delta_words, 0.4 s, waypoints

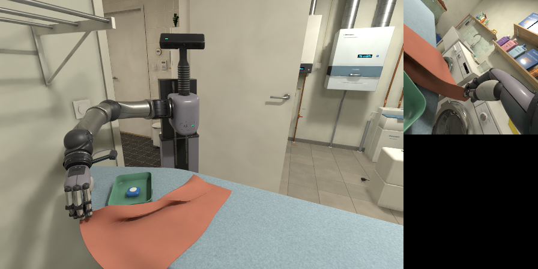R -268 331 370, 15 93 -34, 38 -37 -85, 0, tips 10 37 105, 18 42 106, 3 43 108, -11 38 102. Camera 1279, 0 33 94, 100 -1 0

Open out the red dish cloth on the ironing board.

R left 3 down 3 away 8t507534481i497479489m502486492r500500500
